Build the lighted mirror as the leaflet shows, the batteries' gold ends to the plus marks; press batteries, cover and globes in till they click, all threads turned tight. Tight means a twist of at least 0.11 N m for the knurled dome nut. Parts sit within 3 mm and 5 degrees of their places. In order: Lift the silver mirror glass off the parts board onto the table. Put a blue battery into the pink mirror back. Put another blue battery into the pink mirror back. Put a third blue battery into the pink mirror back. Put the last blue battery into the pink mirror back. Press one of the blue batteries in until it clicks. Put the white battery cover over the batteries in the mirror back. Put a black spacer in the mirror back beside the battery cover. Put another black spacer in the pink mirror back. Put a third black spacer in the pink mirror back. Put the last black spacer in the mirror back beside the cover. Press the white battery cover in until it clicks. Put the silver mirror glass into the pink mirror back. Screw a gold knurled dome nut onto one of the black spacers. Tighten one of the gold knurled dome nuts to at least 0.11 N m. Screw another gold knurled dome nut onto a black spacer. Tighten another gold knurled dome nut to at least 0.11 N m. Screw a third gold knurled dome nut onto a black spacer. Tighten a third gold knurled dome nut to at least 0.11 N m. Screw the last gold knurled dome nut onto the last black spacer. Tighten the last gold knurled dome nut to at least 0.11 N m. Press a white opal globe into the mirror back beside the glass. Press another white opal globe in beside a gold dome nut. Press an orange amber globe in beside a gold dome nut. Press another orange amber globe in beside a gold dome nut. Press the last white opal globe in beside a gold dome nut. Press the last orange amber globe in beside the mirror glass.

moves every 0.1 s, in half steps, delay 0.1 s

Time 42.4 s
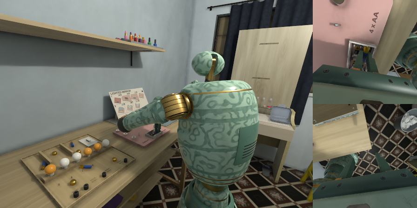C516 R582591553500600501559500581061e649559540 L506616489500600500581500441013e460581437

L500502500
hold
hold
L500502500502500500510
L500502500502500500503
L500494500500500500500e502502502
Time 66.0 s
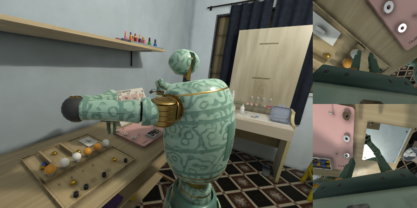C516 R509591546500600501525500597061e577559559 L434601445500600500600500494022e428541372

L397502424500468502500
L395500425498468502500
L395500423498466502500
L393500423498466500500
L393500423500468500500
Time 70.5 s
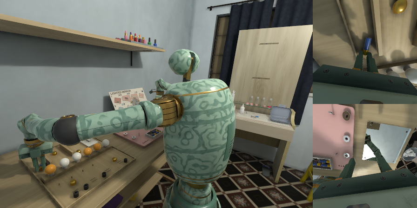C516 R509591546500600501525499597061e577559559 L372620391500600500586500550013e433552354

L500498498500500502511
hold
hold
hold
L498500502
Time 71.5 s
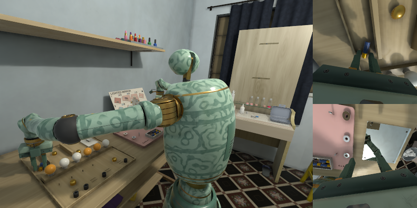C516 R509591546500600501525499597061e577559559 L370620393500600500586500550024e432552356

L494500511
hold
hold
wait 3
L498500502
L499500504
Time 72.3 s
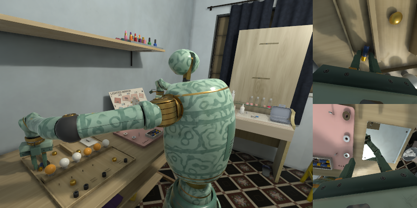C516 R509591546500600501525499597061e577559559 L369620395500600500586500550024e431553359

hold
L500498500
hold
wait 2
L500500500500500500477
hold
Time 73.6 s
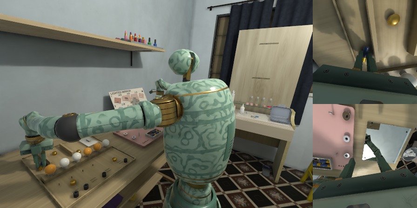C516 R509591546500600501525499597061e577559559 L369619396500600500586500550013e431552359

L526428517500510500500
L543426529500520498500
L562442542500534498500
L577466553500548498500
L587486559500564498500
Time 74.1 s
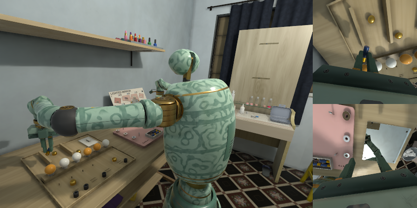C516 R509591546500600501525499597061e577559559 L376602401499600500591501541013e433544354

L589498560500578498500
L589500560502588498500
L590500562502594498500
L591500560500594498500e493502516
L591500562500596500500
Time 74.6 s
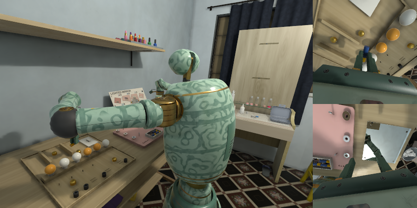C516 R509591546500600501525499597061e577559559 L398600416499600500597501476013e433545353

L589498560502594500500
L589500560502594498500
L589500560500594498500
L587500561500594498500
L589500560502594498500
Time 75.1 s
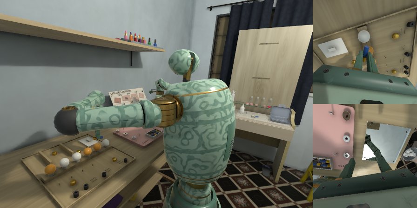C516 R509591546500600501525499597061e577559559 L424600434499600500536500407013e430547362

L589498558502594500500
L587498559502592500500
L587500561500592500500
L587500561500592498500
L587498559502592498500
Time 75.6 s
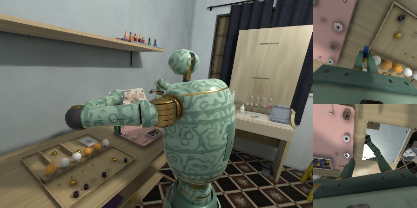C516 R509591546500600501525499597061e577559559 L447600450499600500452499412013e428551381

L589498558502594500500
L587498559502592500500
L587498559502592498500
L587500559502592498500
L586502557502590500500e547534592
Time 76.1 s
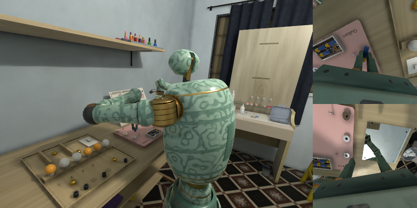C516 R509591547500600501525499597061e577559559 L470600466500600500402500479013e432556406

L586504557502582500500
L575520551502570500500
L553542537502556500500
L533550521502540500500
L517546511502526500500
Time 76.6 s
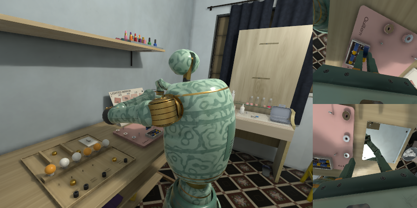C516 R510591547500600501525499597061e577559559 L491605480500600500412500548013e445566426

L507530505500514500500
hold
hold
L500500498
hold
hold
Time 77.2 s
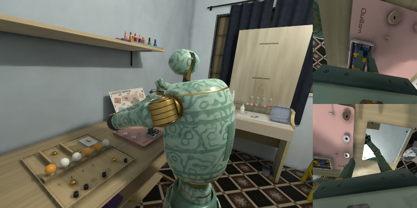C516 R509591547500600501525499597061e577559559 L493611482500600500419500559013e449574427

hold
L502506500
L502512500500498500500
L502516500
L502516498e509522494
L502516498
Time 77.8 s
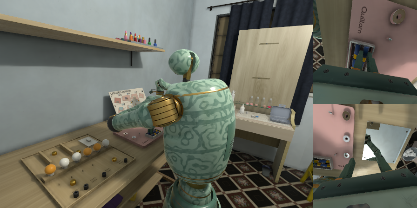C516 R509591547500600501525499597061e577559559 L493614482500600499419500558013e450575426

L500514500
hold
hold
L502502498500500500510
L500502498500500500503
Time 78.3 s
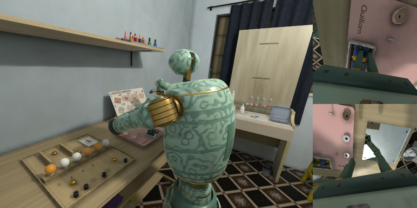C516 R509591547500600501525499597061e577559559 L493616482500600500419500558014e451579425

L500500498
L500488500
L502476500500500500485
L502480500
L500496498
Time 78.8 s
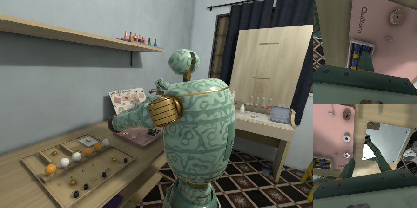C516 R510591546500600501525499597061e577559559 L493613482500600500419500558000e450576426

hold
hold
L502506500
L502516500
L500518500
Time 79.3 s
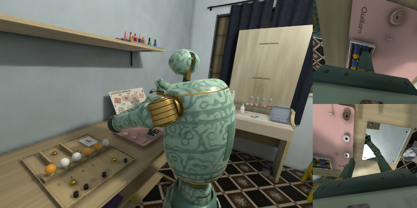C516 R509591547500600501525499597061e577559559 L493614482500600500419500558000e450576426

L500520500
L500524500
L500528500
L500532500
L500534500
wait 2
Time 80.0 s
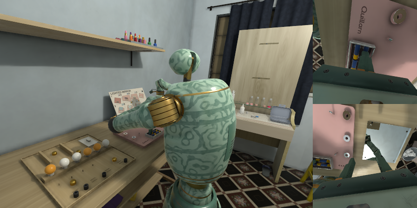C516 R510591546500600501525499597061e577559559 L493615482499600500419499558000e450577426

hold
L500522500
L500512500
L500502500
L504492499
L516492490
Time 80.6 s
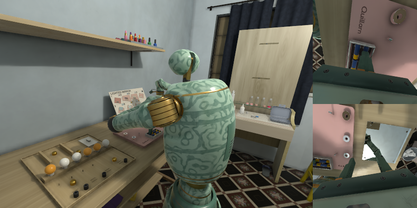C516 R509591547500600501525499597061e577559559 L493615482499600499419500558000e450576426

L528496479
L526504480e505510497
L517510486e507516496
L509516494
L503518497
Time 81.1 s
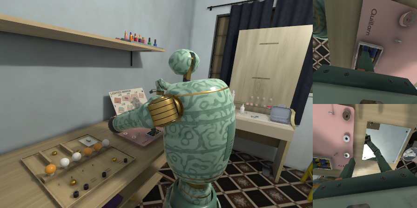C516 R509591546500600501525499597061e577559559 L498615479499600500419499558000e451577426

L503524497
L502528498
L502530498
L502532498
L502534498
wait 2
L503522497
L503512497
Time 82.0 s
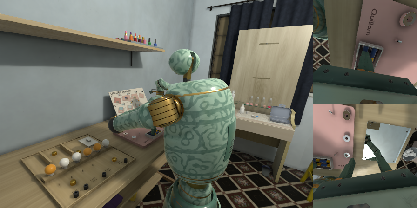C516 R510591546500600501525499597061e577559559 L498615479499600501419499558000e451577426

L503502497
L504492499
L513490513
L523494530
L529500541
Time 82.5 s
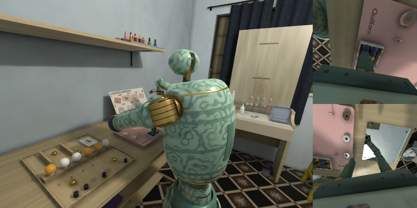C516 R510591547500600501525499597061e577559559 L499614479499600500419500558000e451575428

L531502540
L525504531e532512524
L515510521502500500500
L506514511
L503518503
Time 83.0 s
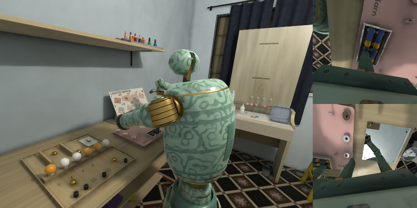C516 R510591547500600501525499597061e577559559 L506614488500600499419500558000e459577436

L502524502
L502528502
L502530500
L502532500
hold
hold
L502532502
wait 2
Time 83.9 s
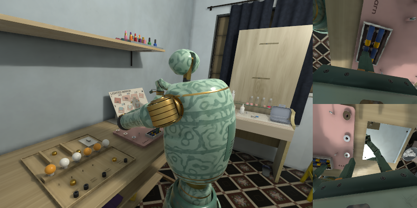C516 R510591546500600501525499597061e577559559 L506615489499600500419499558000e460577436

L502522502
L502512502
L502500502
L500492502
L486492511
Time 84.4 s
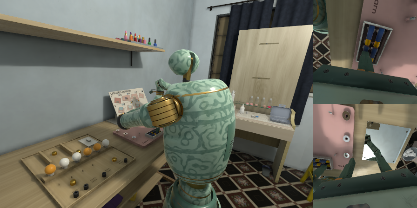C516 R510591546500600501525499597061e577559559 L506615489499600499419500558000e459576436

L473496518
L473506516
L484512510
L493516506
L498518500
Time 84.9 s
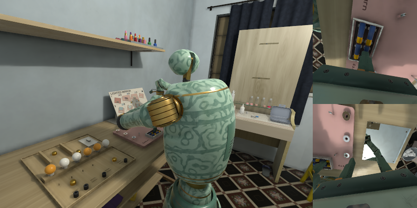C516 R510591546500600501525499597061e577559559 L501615492500600500419500558000e459576436

L498524500
L498528500
L498530500
L498534500
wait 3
L498522500
L498512500
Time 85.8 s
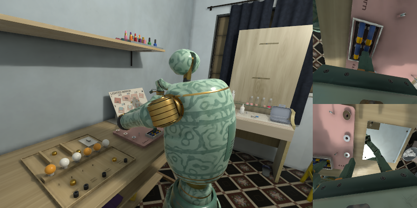C516 R510591546500600501525499597061e577559559 L501615492499600500419499558000e459577436

L498502500e502508498
L496488501e500498498
L493470497
L484454493
L460442484500498500500
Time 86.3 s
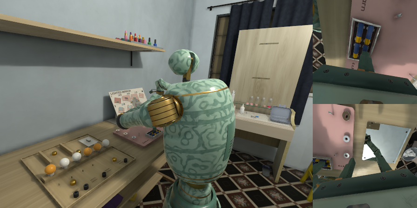C516 R509591547500600501525499597061e577559559 L500612493500600500419500558000e458574436

L434438478500494500510
L407458467500482500507
L389482459500468500510
L379498455498454500500e442496421
L376500456498442500506
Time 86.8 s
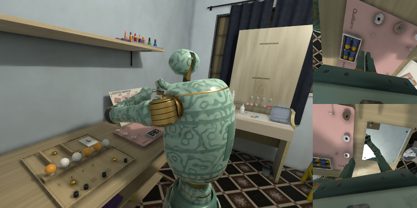C516 R509591546500600501525500597061e577559559 L481600486500600501412500547010e444564426

L376502456498438500500
L376500456500436500506
L377500455500436500500
L378500457498436502506
L378500457498438502500
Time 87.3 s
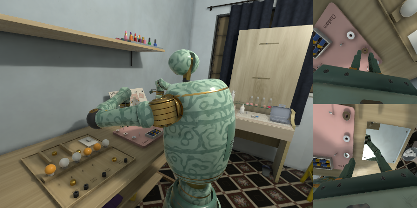C516 R509591546500600501525499597061e577559559 L448600474501600501400501493022e433562404

L376500456500438500500
L377500455500438500500e493496461
L380500457498438502500
L389502461498442502500
L396502466500446502500
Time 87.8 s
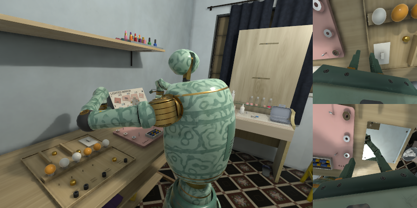C516 R509591546500600501525499597061e577559559 L415600462501600500421501439028e430559392

L422506472500460502500
L451510482498476502500
L478506493498488502500
hold
hold
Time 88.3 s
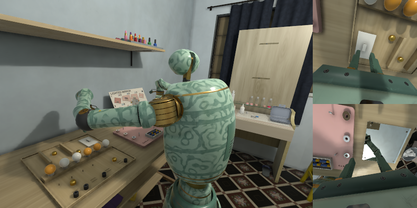C516 R509591546500600501525499597061e577559559 L397602456500600500444500417028e429558392

L500500500
hold
L502500500
hold
hold
L498514502
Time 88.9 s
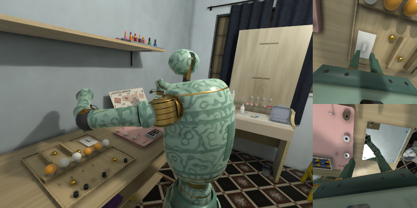C516 R509591546500600501525499597061e577559559 L397602456500600500444500417028e429558392

L497530505500502500500
L497548505
L498558502
L500554500
L502544500
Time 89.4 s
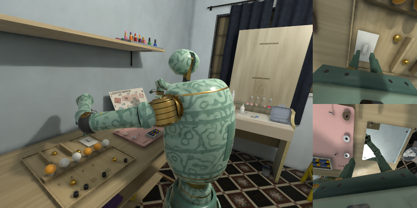C516 R509591547500600501525499597061e577559559 L396609457500600500443500418028e431563393

L502532500
L500522500
L500512500
hold
hold
